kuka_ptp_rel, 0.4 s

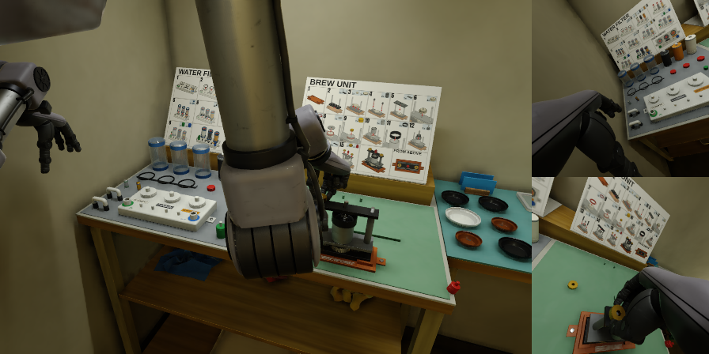R joints -8 9 99 -18 -66 51, 417 -390 157, 0 1 -100, 73 -69 -1, 20, tips 14 28 124, 22 64 125, 5 63 125, -11 41 60, -27 38 55. L joints -5 -12 117 -9 -74 -5, 436 224 236, 0 0 -100, -100 0 0, 96, tips 15 12 123, 26 -105 124, 5 -106 125, -16 -106 122, -40 -102 103. Torso joints 720. Base. Camera -274 -277 569, 88 2 -47, 3 -100 1

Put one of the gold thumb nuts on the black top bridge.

R: PTP_REL {A1 12.94, A2 -6.27, A3 -14.88, A4 -13.88, A5 -24.41, A6 39.76}
R: GRIP(5.4)
R: SET_thumb({thumb_x 0.1, thumb_y -4.8, thumb_z 1.0})
R: SET_index({index_x 0.9, index_y 2.4, index_z 0.9})
R: SET_middle({middle_x 0.0, middle_y 2.7, middle_z 1.4})
R: SET_ring({ring_x 0.0, ring_y 1.0, ring_z -2.2})
R: SET_little({little_x 0.0, little_y 1.0, little_z -2.4})
L: PTP_REL {A1 0.02, A2 0.06, A3 0.01, A4 0.03, A5 -0.03, A6 0.02}
